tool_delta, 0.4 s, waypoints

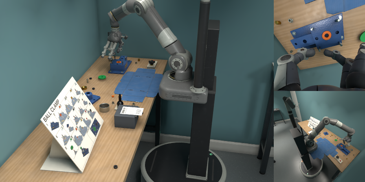R -160 838 2266, 0 100 3, -54 3 -84, 25, tips 0 -25 158, 30 125 157, 0 23 161, -30 125 157. Base. Camera 953, 0 45 89, 100 1 0

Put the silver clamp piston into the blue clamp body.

R391427526498495521499i500500500m500500500r500500500 B500500500
